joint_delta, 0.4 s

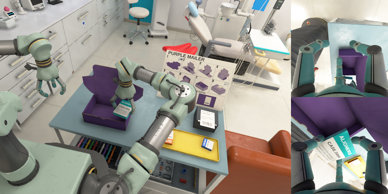R joints 110 29 -103 98 -106 103 -78, 501 -130 127, 0 -1 -100, 37 -93 1, 78, tips 0 -51 146, 36 21 146, -42 23 147. L joints 125 42 -109 107 -98 107 56, 450 212 197, 0 0 -100, 87 49 0, 60, tips 0 38 147, 33 -19 147, -33 -19 147. Torso joints 330. Base. Camera -115 -286 809, 72 7 -69, 18 -98 9

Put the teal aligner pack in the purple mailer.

R475345514387512483454485t499509499i495499499m513489497 L500500500500500500500501t500500500i500499500m499500500 B500500500
